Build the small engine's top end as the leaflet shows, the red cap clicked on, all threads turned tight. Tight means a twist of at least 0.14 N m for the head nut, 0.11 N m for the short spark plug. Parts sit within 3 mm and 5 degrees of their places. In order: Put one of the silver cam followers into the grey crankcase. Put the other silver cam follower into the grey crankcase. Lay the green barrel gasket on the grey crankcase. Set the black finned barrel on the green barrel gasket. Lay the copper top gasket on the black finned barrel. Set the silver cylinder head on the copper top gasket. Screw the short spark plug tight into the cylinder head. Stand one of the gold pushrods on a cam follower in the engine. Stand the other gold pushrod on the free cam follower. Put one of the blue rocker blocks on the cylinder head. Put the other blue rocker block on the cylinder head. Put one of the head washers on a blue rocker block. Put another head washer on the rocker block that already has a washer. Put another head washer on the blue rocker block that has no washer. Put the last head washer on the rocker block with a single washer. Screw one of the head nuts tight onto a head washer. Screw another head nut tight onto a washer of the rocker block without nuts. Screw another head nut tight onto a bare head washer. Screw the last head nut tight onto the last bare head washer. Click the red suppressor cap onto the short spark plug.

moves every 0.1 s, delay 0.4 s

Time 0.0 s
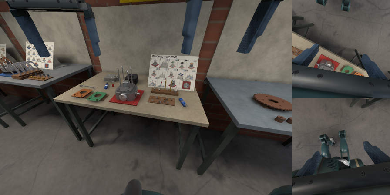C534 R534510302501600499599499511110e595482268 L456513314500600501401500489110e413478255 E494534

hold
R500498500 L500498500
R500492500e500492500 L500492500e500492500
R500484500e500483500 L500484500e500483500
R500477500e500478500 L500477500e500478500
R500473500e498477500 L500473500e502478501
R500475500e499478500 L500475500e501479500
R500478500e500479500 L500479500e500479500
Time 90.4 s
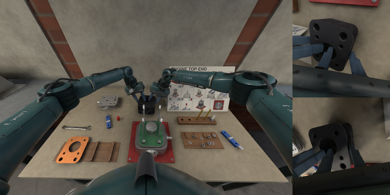C541 R510614367463593504592537489042e578544309 L494612369537593496408537509042e431553309 E500541

hold
hold
hold
hold
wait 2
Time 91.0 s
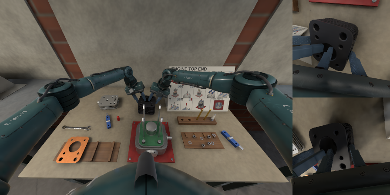C541 R510614367463593504592537489042e578544309 L494612369537593496408537509042e431553309 E500541

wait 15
R473494498502499509500 L529496491499503491500
R473498498502498509500 L530500491499504491500
R473501499 L530503491
R472502500501498510500 L530504492
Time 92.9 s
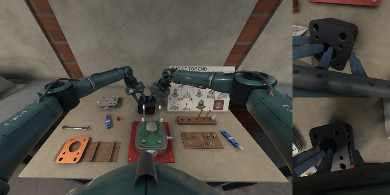C541 R510614367463593504592537489042e578544309 L494613369537593496408537509042e431553309 E500541

R472498500 L530501492
hold
hold
hold
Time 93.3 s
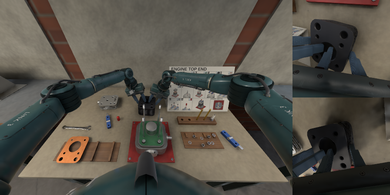C541 R510617367463593503592537490042e577546309 L494616369537593495408537510042e433554309 E500541

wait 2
R472490498 L530493491
R472486498 L530489491
R472482498 L530485491
R472478498 L530481491
R472478498 L529480491
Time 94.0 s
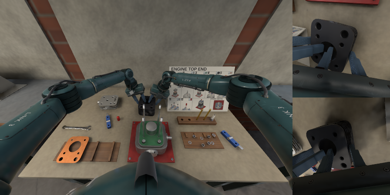C541 R510617367463593503592537489042e577546309 L494616369537593495408537510042e433554310 E500541

R472480498 L529482491
R472484498 L529486491
L530489491
hold
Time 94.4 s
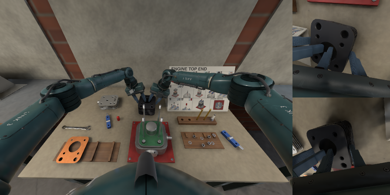C541 R510614367463593503592537490042e577544309 L494613369536593495408537510043e432553309 E500541

hold
hold
hold
hold
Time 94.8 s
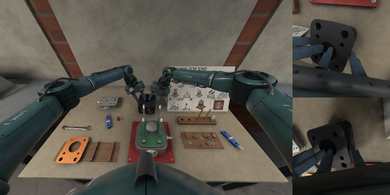C541 R510612367463593503592537490042e578544309 L494611369536593495408537510043e432552309 E500541

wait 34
R473482498 L530484491
R473474498502500509500 L529476491500503490500
R473467498 L529468492500502490500e501491501
R473464498502499510500 L529465491e502487502
R473458498 L529459492
R474452498502498510500 L529453492500502491500
R473448498 L529449492
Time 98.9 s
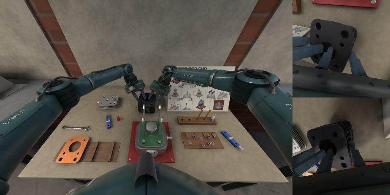C541 R510608367464593503592537489042e578541309 L494607369537593495408537510043e431549309 E500541

R473449497502498510500 L528449491500502490500
R474450496e496481499 L528450491500501490500
R474449495502498510500 L528450490
R474449492502497509500 L528450487e505479500
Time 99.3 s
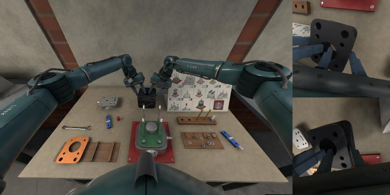C541 R510594367463593503592537490043e579534308 L494593369536593496407537509043e430542310 E500541

R474450489 L528451485500502491500
R475452485502497510500 L528452481
R476454480 L528454477500501491500
R476457474 L528456471
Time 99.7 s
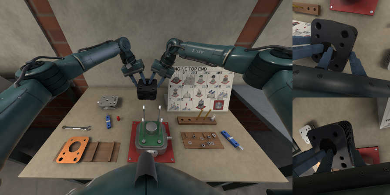C541 R510576367462593503592538491043e579525307 L494575368537593496407537507043e430533309 E500541

R477460470501497509500 L528460466
R477464465 L527465462500501490500
R479470461502497510500e518488488 L527470459e484490493
R479476458e520491487 L527476456
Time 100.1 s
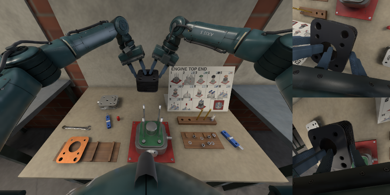C541 R511560362462593503592538492043e582517304 L495559363536593497407536506043e427525308 E500541

R480481459501497510500e518495489 L527480456501501491500
R479486466e513498492 L526486464
R479490473501497510500 L525489471
R480492470 L525490468
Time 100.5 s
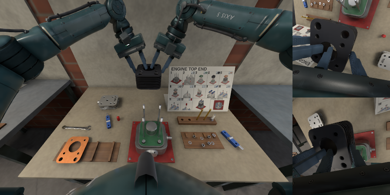C541 R512549349462592503592538494043e590511298 L496548350536593497407536505044e419520304 E500541

R481491462501497510500 L525489460500501490500
R481490456 L524490454
R482491455501497510500e515498488 L524491453
R482495456 L524494453500501490500
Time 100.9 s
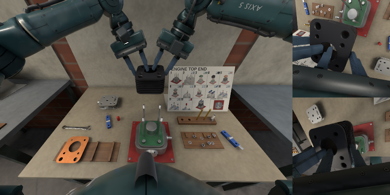C541 R513546337462592502592538495044e596510294 L496546338535593498407536505044e414518302 E500541

R483497457 L524495455
R482501465 L523500464500501490500
R482503476502498510500 L522503475e497502499
R481502488 L521501486
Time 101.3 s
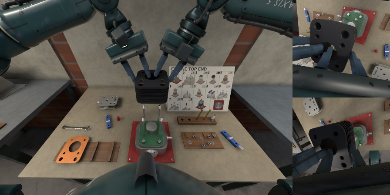C541 R515546318462592501592538496044e604509288 L498545319535594498407535504044e409517299 E500541

L520496493
hold
hold
L520494497
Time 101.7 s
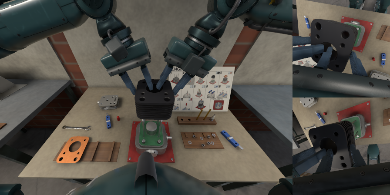C541 R516548308462592501592538497044e608509285 L498548309535594498406535504046e407516297 E500541

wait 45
R480495498 L520495497501501490500
R480499499502498510500 L519499497502500491500
R481504500503498511500 L517503498503500491500
R481507500504498511500 L516504499503500491500
R482507500504497511500 L516505498503500491500
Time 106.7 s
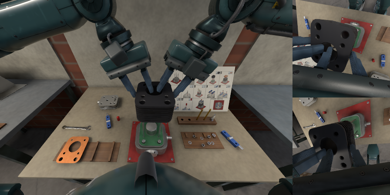C541 R516549308462592501592538498044e608509285 L498549308535594499406535503046e407516297 E500541

R482505499 L516504498
R483502499 L517503498
R483499499 L518499498501501491500
Re499500501
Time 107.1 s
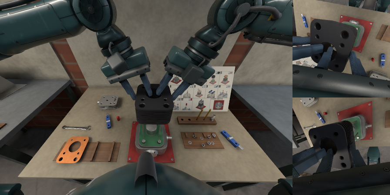C541 R515553308459591504591541501043e609512285 L498552309534594502406534503043e406517297 E500541

hold
L517494497
hold
hold
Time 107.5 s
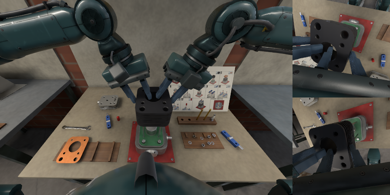C541 R515556308459591504591541501043e610513284 L498555309534594503406534503043e405518297 E500541

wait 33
R483496498501500508500 L518496498
R483498498 L518498498
R482499499 L517500498501502491500
R482499499 L517500498
R483499499 L517500498
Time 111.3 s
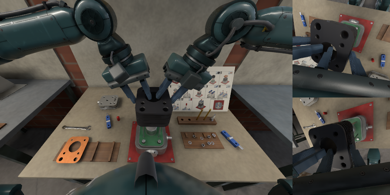C541 R515556308459591504591541501043e609512284 L498555309534594503406534503043e405518297 E500541

R483500499 L518499498
R483500499 L518499498
R483500499 L518499497
L517498497
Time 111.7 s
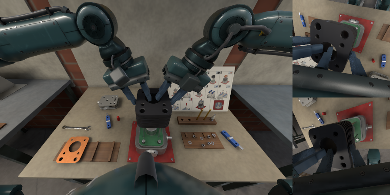C541 R515558308460591504591540501043e610513285 L498557309535594503406534503043e405519297 E500541

hold
hold
hold
L518494498
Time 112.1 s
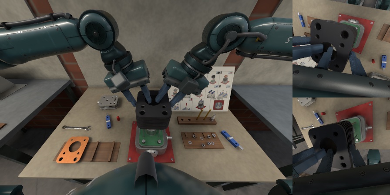C541 R515560308460591504591540501043e610514285 L498559309535594503406534503043e404520297 E500541

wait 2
R482502499 L517502497
R482511499 L517510497
R483515499 L517515497
R483515499 L518515498500502492500
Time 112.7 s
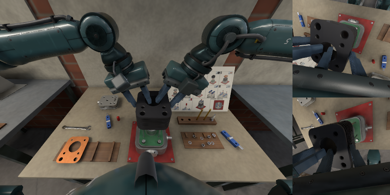C541 R515560308460591504591540501043e610514285 L498560309535594503406534503043e405520298 E500541

R483514499 L518514498
R483515499 L518514497
R483514499e499509504 L518515497e500510503
R483514499e499508504 L518515497
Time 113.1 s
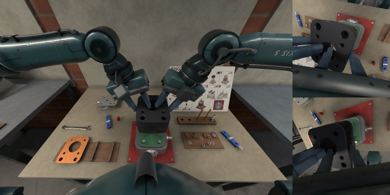C541 R515568308459591504591541501043e610517286 L497567309534594503406534503043e404524298 E500541

R483513499 L518513497
R483511499 L517510497
R482504499 L517504497
hold
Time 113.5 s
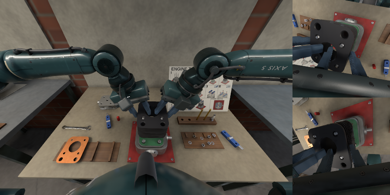C541 R515576308459591504591541501043e610520287 L498576309534594503406534503043e404527299 E500541

L518494497
R483493500
hold
hold
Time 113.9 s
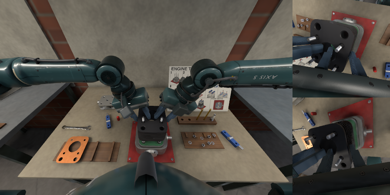C541 R515581308459591503591541501043e610522288 L498580309534594503406534503043e404529299 E500541

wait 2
R483498500 L518499497
R483504500 L518505497
R483507500 L518508497
R483507500 L518507497
R482507500 L518507497
R482507500 L517507497
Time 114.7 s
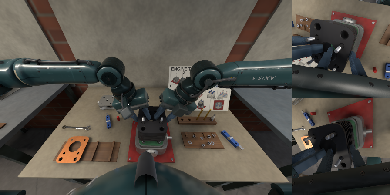C541 R515584308459591503591541501042e610523288 L498583309534594503406534503043e404530299 E500541

R483505500 L518506497
R483503500 L518503497
R483502500 L518502497
R482500500 L518501497
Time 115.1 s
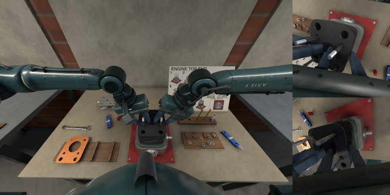C541 R515589308459591503591541501042e610525290 L498588309534594503406534503043e404533300 E500541

R482497500 L518498497
hold
hold
L518497497
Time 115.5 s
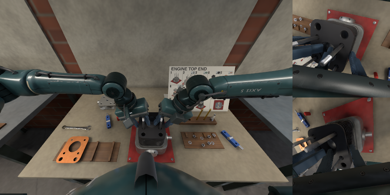C541 R515593308459591503591541500042e610527290 L498592309534594503406534503042e404535300 E500541

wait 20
R484497499502499509509e499501501 L517497497500502491508
R492497499 L509497497
R502497499 L499497498
R510497499 L491496498
R516495498500500502500 L485495499
R514488498 L486488501
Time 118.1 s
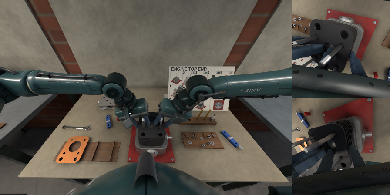C541 R515592308458590504591542501046e611527289 L498592309536593503407536503046e402536300 E500541

R508478500 L491479501e492488493
R505469500 L495469500e496482495
R503463499 L497462500
R503460499 L497460501
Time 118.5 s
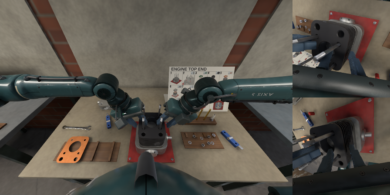C541 R520591308452588504588548502041e617529283 L493590309542591502409541505040e396537295 E500541

R503461500 L497461500
R502467500e500486494 L498467500
R501476499 L499476500
R500487500 L499488500500500500500
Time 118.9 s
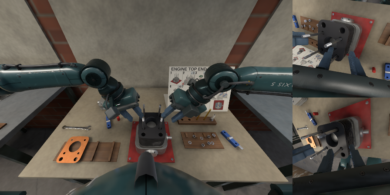C541 R521577308452588505588548502041e619524279 L491576309541591502409541505040e394529293 E500541

R500496500
hold
L500500500
R503500501 L498499500
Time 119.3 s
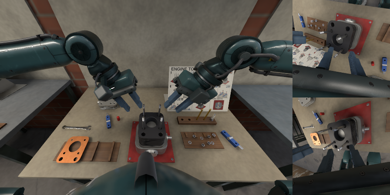C541 R522564308453588505588547502041e619519278 L490563309541591502409541505040e395525292 E500541

R517497502499500496500 L484497501500500503500
R533493504499500491500 L467495503500500506500e485497485
R546490506499500487500 L454493504500500509500e480495479
R553489506498500485500 L447491504499500510500e478497476
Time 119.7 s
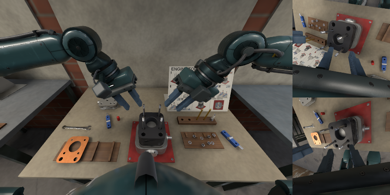C541 R523564308452588504588547502041e619520277 L490563309541591502409541505040e394525292 E500541

R557489506498501484500 L444491504499501511500e479500476
R558489507498501484500 L443491504499501512500e481501477
R558489507498500483500 L443491504499500512500e483500477
R558490507498500484500 L443491505499500511500
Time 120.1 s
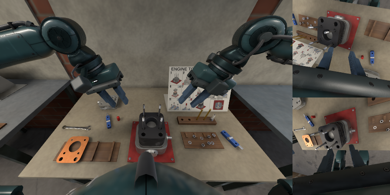C541 R540560310468595503595532501041e623520271 L472560311531595502405531504040e386524284 E500541

R557492507499500486500 L443492505499501511500
R553494506499500489500 L443493504499501511500
R540500505 L444494504500500510500
R525506504 L447497504500500508500
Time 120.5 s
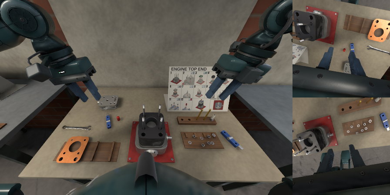C541 R565556313490599501599510500041e626520265 L448556312515599501401515505040e379525274 E500541

R512506502500500498500 L460503504500500505500
L475508503
L488506501
R500500500 L496502500
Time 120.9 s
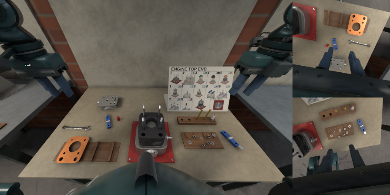C541 R582556315499600500600501500041e629523261 L422554314501600500400501505040e373527265 E500541

hold
hold
hold
hold
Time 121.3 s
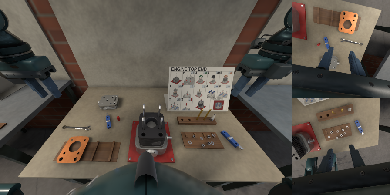C541 R583556315500600500600500500041e629524261 L418556315501600500400501505040e372530262 E500541

B496502500
B486509500
B473517500
R498498498500500500500 L498500498 B463523499
B463524499
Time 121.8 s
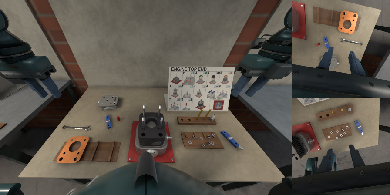C541 R583556315500600500600500500041e629524260 L418556315500600500400500505040e372529261 E500541

B471519500
R501501501 B485509500
hold
hold
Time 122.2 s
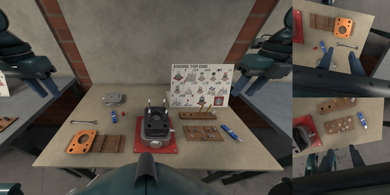C541 R583556316500600500600500500041e629524261 L418556315500600501400500505040e372530262 E500541

hold
hold
hold
hold
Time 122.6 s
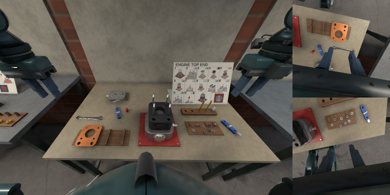C541 R583556315500600500600500500041e629524260 L418556315500600500400500505040e371529261 E500541

L501512497500516500505
L502523493500532500509
L503529492500538500500
L503528493500538500505
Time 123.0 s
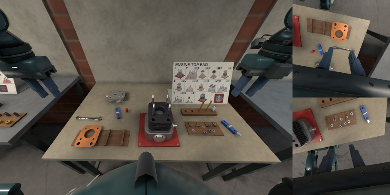C541 R583556315500600500600500500041e629524261 L418556315500600500400500508040e372530262 E500541

L502528493500539500500
L502529493500539500504
L502529493500539500500
L502529494500539499505
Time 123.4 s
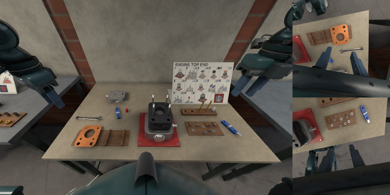C541 R583556315500600500600500500041e629524261 L419567312500600500415500553054e370534259 E500541

L502529495500539499500
L502530495500537500500
L502534494501527500500e499504494
L502540494501517500500e498505494
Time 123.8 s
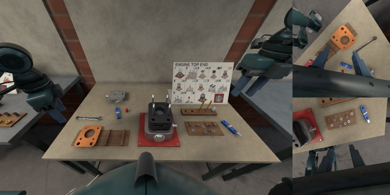C541 R583556315500600500600500500041e629524261 L420581309500600499465501594063e369538255 E500541

L501545494500508500500e498507497
L501548495e500509500
L501548496e501508503
L500546497
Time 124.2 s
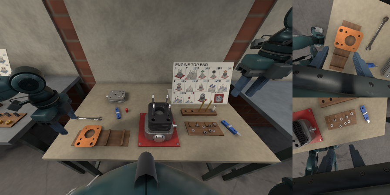C541 R583556315500600500600500500041e629524261 L421595307500600500498500600063e368541253 E500541

L500537498
L500526499
L500513500
hold
